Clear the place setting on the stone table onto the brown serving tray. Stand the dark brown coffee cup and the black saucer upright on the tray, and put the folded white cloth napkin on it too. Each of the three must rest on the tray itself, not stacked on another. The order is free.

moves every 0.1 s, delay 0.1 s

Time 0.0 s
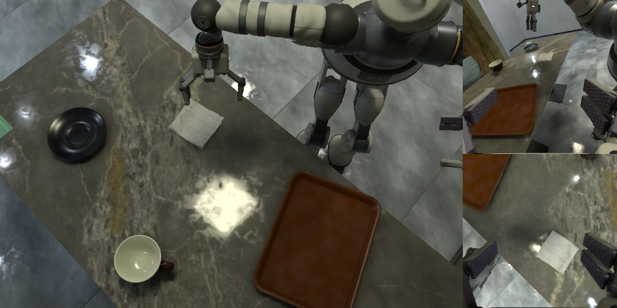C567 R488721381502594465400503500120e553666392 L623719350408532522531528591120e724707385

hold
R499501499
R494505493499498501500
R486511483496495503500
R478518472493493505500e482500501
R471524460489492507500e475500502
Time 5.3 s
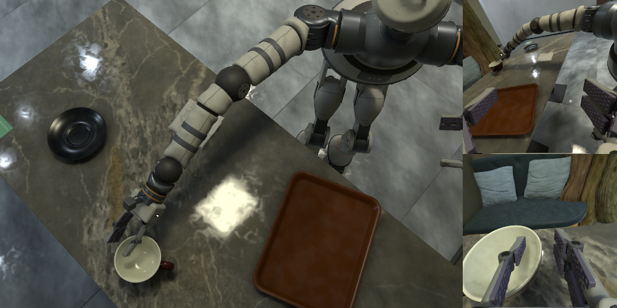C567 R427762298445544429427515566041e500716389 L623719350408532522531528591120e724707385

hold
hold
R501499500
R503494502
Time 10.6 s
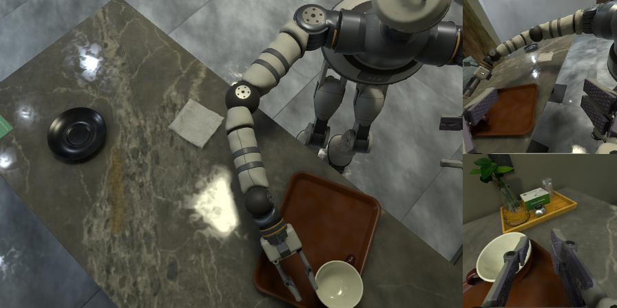C567 R536750272544539419410524463034e502724386 L624719350408531522531528591120e724707385

R449491524501511490500e470497534
R450491526500512490500
R450491529500512489500
R451493532500512489500
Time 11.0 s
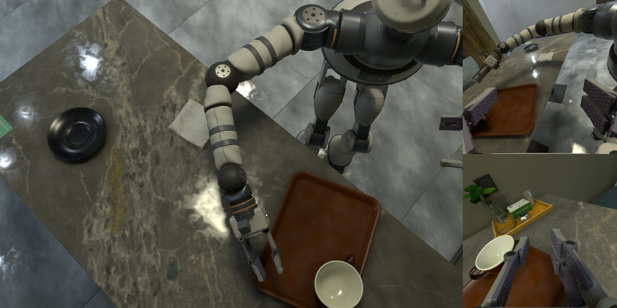C567 R516746283535533412410537478034e491722401 L623719350408531522531528591120e724707385

R452493533500511490490
R454494534501511490500
R455495536501511490500
R457495537500512490500
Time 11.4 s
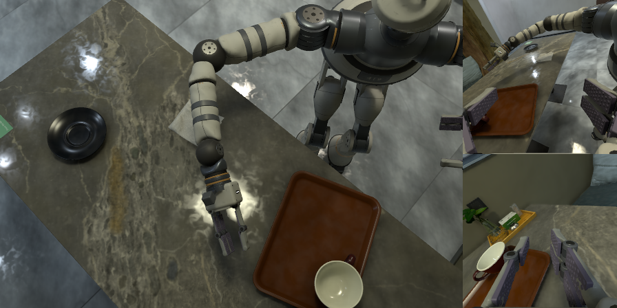C567 R497743298524529408413550493024e483722418 L623719350408531522531528591120e724707385

R457496538500512490500
R458496538500511490500
R457497540501512490500
R458496540501512490500
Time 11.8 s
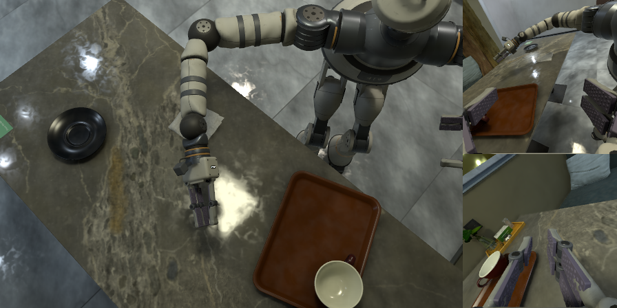C567 R479742314512526404421561507024e480722436 L623719350408531522531528591120e724707385

R460496540500512490500
R460497541500512489500
R460497541500512489500
R459497541501512490500
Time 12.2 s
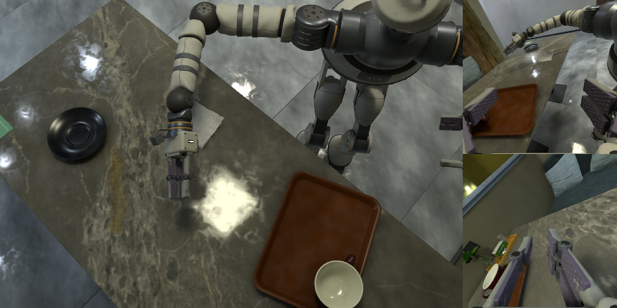C567 R463740331499525403434573519024e482725451 L623719350408531522531528591120e724707385

R459497541501512490500
R458497542500513490500
R459497541500513490500
R459498541500513490500
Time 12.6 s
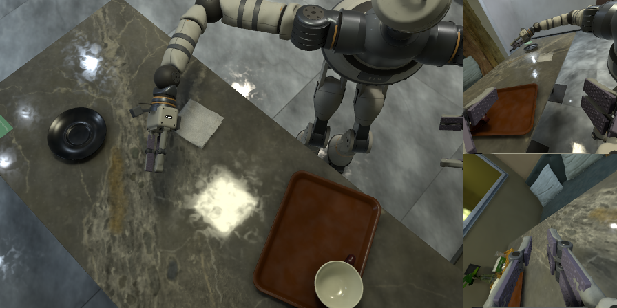C567 R447739348486527405449581530024e485727463 L623719350408531522531528591120e724707385

R460499541501512489500
R460500542500512489500e508498517
R460502541500513490500e507497515
R460506542501514490500
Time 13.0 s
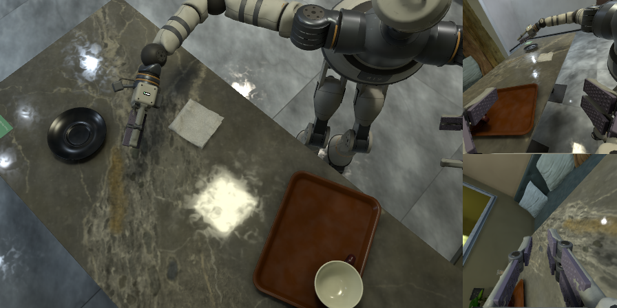C567 R432739363476529408466587536024e487727469 L623719350408531522531528591120e724707385

R461509542501514489500
R463512541500513489500
R464517541500514489500
R466523540500514489500
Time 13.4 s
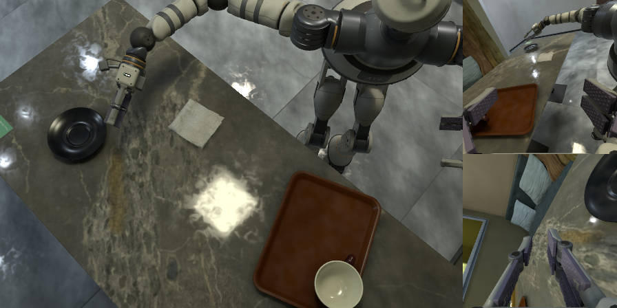C567 R415744383462535414490590541024e490728474 L623719350408532522531528591120e724707385

R468527539501514489500
R470533538501514489500
R474538534501514489500
R480542529501513489500
